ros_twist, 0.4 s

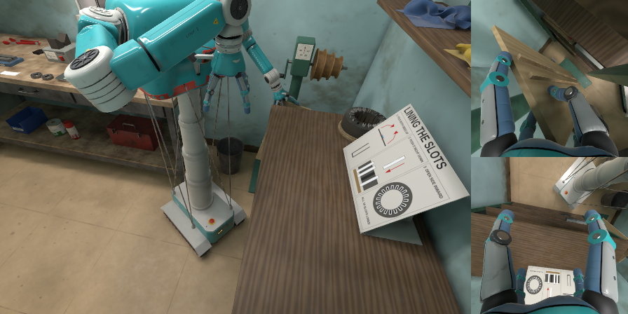R 401 -123 1283, 0 0 -100, 0 100 0, 126, tips 0 -73 123, 72 0 123, 0 72 123, -72 0 123. L 157 577 836, 44 27 -85, 52 -85 0, 3, tips 0 5 122, 75 0 122, 0 -12 122, -84 0 118. Base. Camera 804 -490 1605, -50 50 -71, 69 73 3

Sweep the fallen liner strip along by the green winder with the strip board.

right_twist: {linear: {x: 0.000, y: 0.000, z: 0.000}, angular: {x: 0.00, y: 0.00, z: 0.00}}
right_gripper: {position: 0.126}
right_thumb: {thumb_x: 0.000, thumb_y: 0.000, thumb_z: 0.000}
right_index: {index_x: 0.000, index_y: 0.000, index_z: 0.000}
right_middle: {middle_x: 0.000, middle_y: 0.000, middle_z: 0.000}
right_ring: {ring_x: 0.000, ring_y: 0.000, ring_z: 0.000}
left_twist: {linear: {x: -0.007, y: 0.002, z: -0.012}, angular: {x: 0.00, y: 0.00, z: 0.00}}
left_gripper: {position: 0.000}
left_thumb: {thumb_x: 0.000, thumb_y: 0.000, thumb_z: 0.000}
left_index: {index_x: 0.000, index_y: 0.000, index_z: 0.000}
left_middle: {middle_x: 0.000, middle_y: 0.000, middle_z: 0.000}
left_ring: {ring_x: 0.000, ring_y: 0.000, ring_z: 0.000}
cmd_vel: {linear: {x: 0.000, y: 0.000}, angular: {z: 0.000}}
